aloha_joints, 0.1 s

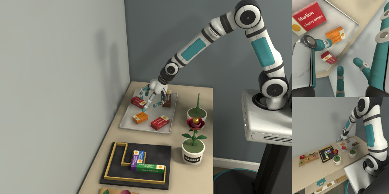R joints 2 22 116 3 12 18, 653 -14 162, 49 0 -87, 80 -39 45, 69, tips 0 -43 146, 111 -36 131, 25 34 146, -25 34 146, -112 -36 130. Torso joints 677. Base. Camera 383 1136 1001, 20 -80 -57, -97 -22 -3
[0.030, 0.386, 2.025, 0.060, 0.215, 0.315, 0.43, 0.000, -0.043, 0.146, 0.111, -0.036, 0.131, 0.025, 0.034, 0.146, -0.025, 0.034, 0.146, -0.112, -0.036, 0.130, 0.677, 0.000, 0.000, 0.000]

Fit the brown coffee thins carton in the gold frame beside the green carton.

[0.118, 0.382, 2.030, 0.010, 0.234, 0.148, 0.44, 0.000, -0.042, 0.146, 0.113, -0.037, 0.129, 0.025, 0.035, 0.146, -0.025, 0.034, 0.147, -0.113, -0.037, 0.129, 0.677, 0.000, 0.000, 0.000]
